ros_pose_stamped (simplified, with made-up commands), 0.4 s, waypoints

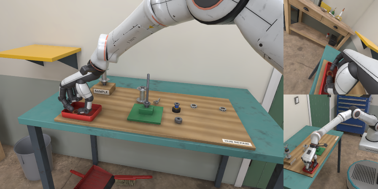R 496 659 30, -8 2 -100, 18 98 1, 11, tips 24 43 155, 25 86 158, 9 64 89, -14 62 79, -31 59 72. Base. Camera -74 291 401, 90 17 -41, 20 -98 4
pose: {position: {x: 0.4960, y: 0.6592, z: 0.0302}, orientation: {x: -0.091, y: -0.995, z: -0.007, w: 0.039}}
gripper: {position: 0.0112}
thumb: {thumb_x: 0.0243, thumb_y: 0.0426, thumb_z: 0.1550}
index: {index_x: 0.0253, index_y: 0.0862, index_z: 0.1578}
middle: {middle_x: 0.0091, middle_y: 0.0641, middle_z: 0.0888}
ring: {ring_x: -0.0140, ring_y: 0.0615, ring_z: 0.0793}
little: {little_x: -0.0314, little_y: 0.0592, little_z: 0.0719}
base: {forward: 0.0000, left: 0.0000, turn_left: 0.000}

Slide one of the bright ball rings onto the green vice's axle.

pose: {position: {x: 0.4962, y: 0.6581, z: 0.0612}, orientation: {x: -0.091, y: -0.995, z: -0.007, w: 0.039}}
gripper: {position: 0.0179}
thumb: {thumb_x: 0.0239, thumb_y: 0.0399, thumb_z: 0.1550}
index: {index_x: 0.0238, index_y: 0.0934, index_z: 0.1567}
middle: {middle_x: 0.0091, middle_y: 0.0631, middle_z: 0.0968}
ring: {ring_x: -0.0140, ring_y: 0.0575, ring_z: 0.0873}
little: {little_x: -0.0304, little_y: 0.0562, little_z: 0.0799}
base: {forward: 0.0001, left: 0.0001, turn_left: 0.000}
